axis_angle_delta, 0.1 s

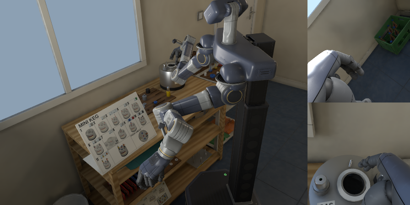R 232 -703 229, 38 6 -92, 19 -98 2, 96, tips 15 -12 123, 23 105 124, 6 106 125, -10 40 66, -22 39 59. L 445 502 258, 0 0 -100, -95 -33 0, 45, tips 15 -17 124, 24 -76 126, 7 -77 125, -10 -40 66, -21 -39 60. Base. Camera 406 1125 979, 1 -85 -52, -100 4 -8

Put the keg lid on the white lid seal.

right position: 0.3 0.3 1.7; rotation: -0.06 0.36 0.93 0.8; gripper: 9.3; thumb: 0.0 1.0 0.1; index: 0.0 -0.8 0.1; middle: 0.0 -0.6 0.0; ring: 0.0 0.0 0.0; little: 0.0 0.0 0.0
left position: 0.0 0.0 0.0; gripper: 4.4; thumb: 0.0 0.0 0.0; index: 0.0 0.0 0.0; ring: 0.0 0.0 -0.1; little: 0.0 0.0 0.0
base: 0.0 0.0 0.0
